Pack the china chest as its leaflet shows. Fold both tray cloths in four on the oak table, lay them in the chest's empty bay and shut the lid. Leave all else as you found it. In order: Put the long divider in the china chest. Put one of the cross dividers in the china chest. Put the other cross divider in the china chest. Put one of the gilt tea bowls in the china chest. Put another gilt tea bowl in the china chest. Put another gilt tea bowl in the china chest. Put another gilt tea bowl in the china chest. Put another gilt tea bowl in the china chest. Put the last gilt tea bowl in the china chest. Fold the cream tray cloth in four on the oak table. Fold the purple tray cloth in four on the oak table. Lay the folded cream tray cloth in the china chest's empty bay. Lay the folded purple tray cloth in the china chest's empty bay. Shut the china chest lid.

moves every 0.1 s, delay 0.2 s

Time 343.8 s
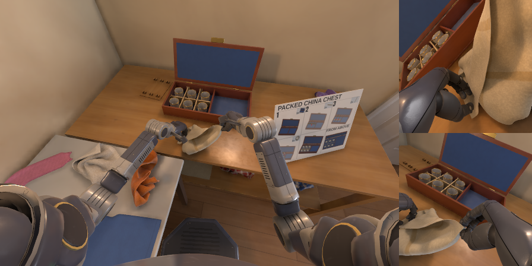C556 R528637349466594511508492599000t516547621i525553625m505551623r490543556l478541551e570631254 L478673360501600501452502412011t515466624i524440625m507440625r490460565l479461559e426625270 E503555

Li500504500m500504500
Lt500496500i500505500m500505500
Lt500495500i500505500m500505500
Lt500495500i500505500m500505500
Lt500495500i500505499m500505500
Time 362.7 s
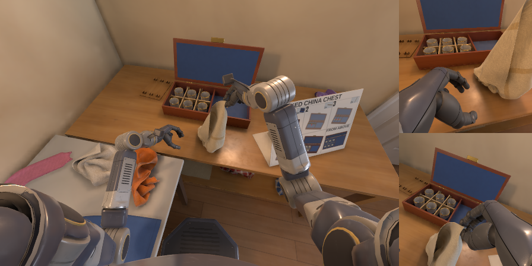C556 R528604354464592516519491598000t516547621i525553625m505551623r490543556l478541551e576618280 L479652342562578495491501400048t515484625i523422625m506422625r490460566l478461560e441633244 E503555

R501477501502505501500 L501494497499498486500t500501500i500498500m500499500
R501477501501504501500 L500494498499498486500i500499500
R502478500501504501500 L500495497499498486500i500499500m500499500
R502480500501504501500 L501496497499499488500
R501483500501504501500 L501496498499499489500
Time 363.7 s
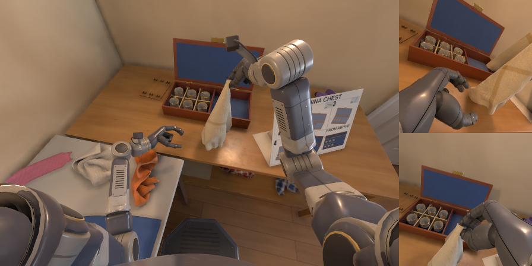C556 R529583355464590525533487594000t516547621i525554625m505551623r490543556l478541551e575606293 L480645341591542498498500400051t515486625i523420625m506420625r490460566l478461560e448634240 E503555

hold
hold
hold
hold
hold
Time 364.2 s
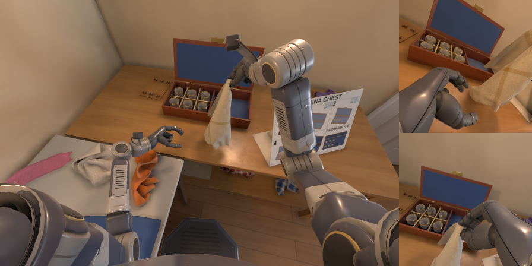C556 R529583355464590525533487594000t516547621i525554625m505551623r490543556l478541551e575606293 L480645341591542498498500400051t515486625i523420625m506420625r490460566l478461560e448634240 E503555

hold
hold
hold
hold
hold
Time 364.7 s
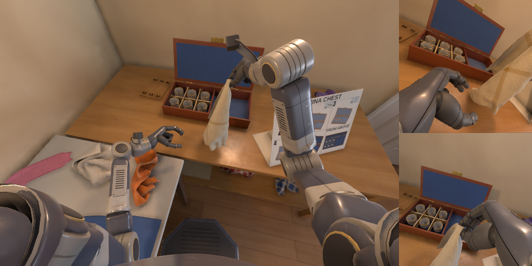C556 R529583355464590525533487594000t516547621i525554625m505551623r490543556l478541551e575606293 L480645341591542498498500400051t515486625i523420625m506420625r490460566l478461560e448634240 E503555

hold
hold
hold
hold
hold
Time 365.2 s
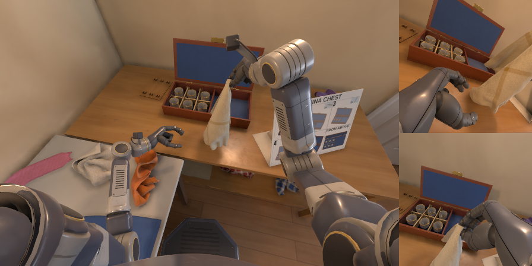C556 R529583355464590525533487594000t516547621i525554625m505551623r490543556l478541551e575606293 L480645341591542498498500400051t515486625i523420625m506420625r490460566l478461560e448634240 E503555

hold
hold
hold
hold
hold
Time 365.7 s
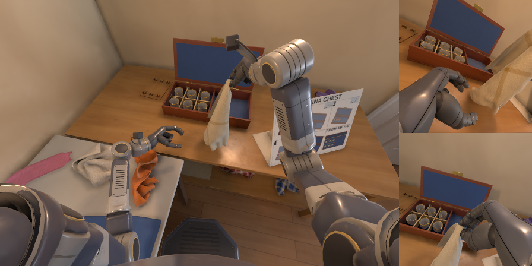C556 R529583355464590525533487594000t516547621i525554625m505551623r490543556l478541551e575606293 L480645341591542498498500400051t515486625i523420625m506420625r490460566l478461560e448634240 E503555

hold
hold
hold
hold
hold
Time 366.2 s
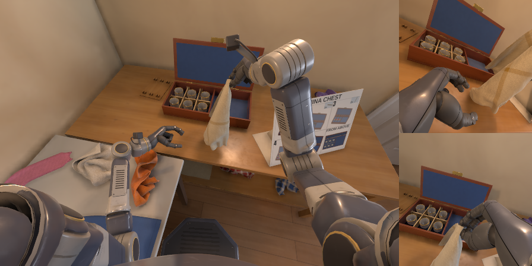C556 R529583355464590525533487594000t516547621i525554625m505551623r490543556l478541551e575606293 L480645341591542498498500400051t515486625i523420625m506420625r490460566l478461560e448634240 E503555

hold
hold
hold
hold
hold
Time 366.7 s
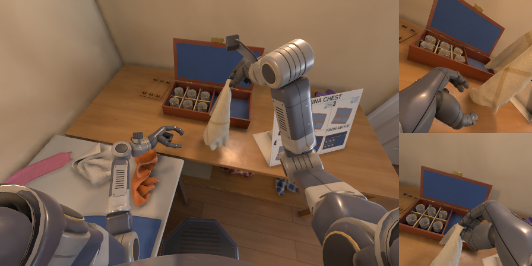C556 R529583355464590525533487594000t516547621i525554625m505551623r490543556l478541551e575606293 L480645341591542498498500400051t515486625i523420625m506420625r490460566l478461560e448634240 E503555

hold
hold
hold
hold
hold
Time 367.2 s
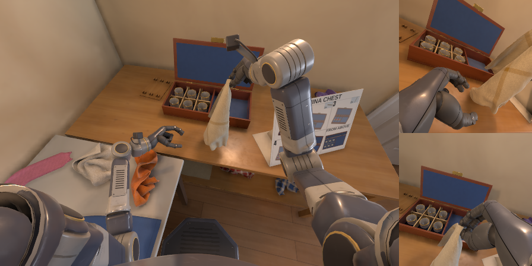C556 R529583355464590525533487594000t516547621i525554625m505551623r490543556l478541551e575606293 L480645341591542498498500400051t515486625i523420625m506420625r490460566l478461560e448634240 E503555

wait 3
L501499503500500499500
L503498508500501497500
L505497514500501494500
L506496521500501491500t500499500e467495519
L508495527500501489500i500501500m500501500e464492527
